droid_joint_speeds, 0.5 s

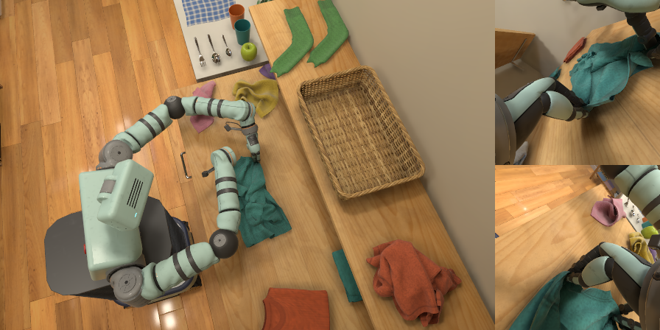R joints 119 23 -80 79 125 -76 11, 499 143 827, 0 -25 -97, -1 97 -25, 0, tips 13 32 105, 18 41 105, 6 40 106. L joints 80 56 -41 77 138 -82 -31, 638 144 827, 2 -26 -97, -11 96 -26, 0, tips 13 -31 106, 19 -42 105, 6 -41 106. Torso joints 87. Base. Camera 498 -398 2130, 7 37 -93, 96 -28 -4

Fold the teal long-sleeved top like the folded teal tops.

[0.00, -0.06, -0.01, -0.04, -0.03, 0.02, 0.01, 1.00, 0.000, 0.000, 0.000, 0.000, 0.000, 0.000, 0.000, 0.000, 0.000, -0.02, 0.00, 0.02, -0.06, 0.03, -0.04, -0.06, 1.00, 0.000, 0.000, 0.000, 0.000, 0.000, 0.000, 0.000, 0.000, 0.000, 0.000, 0.000, 0.000, 0.000]
